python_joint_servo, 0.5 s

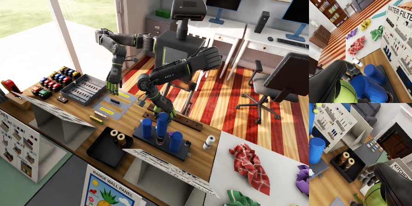R joints 101 66 -89 129 -109 72 -128, 430 -211 268, 0 -1 -100, 97 26 0, 52, tips 15 13 124, 21 80 126, 4 81 125, -12 81 122, -28 83 109. L joints 121 4 -127 75 116 -103 155, 497 114 271, 0 -1 -100, 19 -98 0, 51, tips 15 -15 124, 20 -81 126, 4 -82 125, -12 -74 121, -28 -77 109. Torso joints 367. Base. Camera 964 272 891, -63 -28 -72, -46 89 5
right.servo_j([1.760, 1.157, -1.555, 2.257, -1.895, 1.251, -2.242])
right.gripper.move(0.052)
right.move_thumb(0.015, 0.013, 0.124)
right.move_index(0.021, 0.080, 0.126)
right.move_middle(0.004, 0.081, 0.125)
right.move_ring(-0.012, 0.081, 0.122)
right.move_little(-0.028, 0.083, 0.109)
left.servo_j([2.106, 0.068, -2.221, 1.309, 2.017, -1.798, 2.701])
left.gripper.move(0.051)
left.move_thumb(0.015, -0.015, 0.124)
left.move_index(0.020, -0.081, 0.126)
left.move_middle(0.004, -0.082, 0.125)
left.move_ring(-0.012, -0.074, 0.121)
left.move_little(-0.028, -0.077, 0.109)
torso.move(0.367)
base.move(0.000, 0.000, 0.000)

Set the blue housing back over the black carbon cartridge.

right.servo_j([1.761, 1.157, -1.554, 2.259, -1.895, 1.252, -2.242])
left.servo_j([1.929, 0.070, -2.228, 1.331, 1.902, -1.699, 2.800])
left.gripper.move(0.037)
left.move_thumb(0.017, -0.054, 0.112)
left.move_index(0.019, -0.058, 0.121)
left.move_middle(0.004, -0.067, 0.122)
left.move_ring(-0.012, -0.072, 0.121)
left.move_little(-0.027, -0.077, 0.109)
